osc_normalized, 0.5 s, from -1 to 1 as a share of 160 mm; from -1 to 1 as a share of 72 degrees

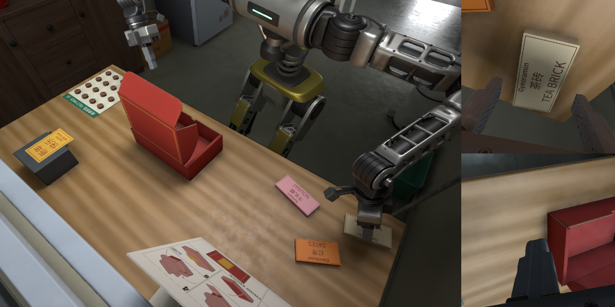R 346 -271 160, 9 43 -90, -34 86 38, 0. L 239 536 60, -15 30 -94, -89 -45 -1, 74. Base. Camera 687 496 699, -41 -45 -79, -74 67 1

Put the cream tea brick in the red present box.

[0.000, 0.000, 0.000, 0.000, 0.000, 0.000, 1.00, -0.021, 0.049, -0.247, 0.000, 0.002, 0.001, 0.00, 0.000, 0.000, 0.000]
